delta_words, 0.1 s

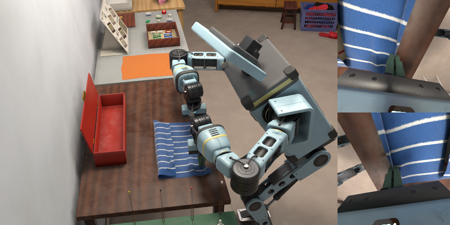R 64 1141 1448, 0 100 0, -100 0 -6, 3. L 83 1140 1197, 1 100 -1, 100 -1 7, 3. Base. Camera 1154, -3 59 81, 100 5 0

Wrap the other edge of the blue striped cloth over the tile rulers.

R left 2 up 2 tipaway 0 open 2 L left 2 up 2 near 1 tipaway 0 open 3
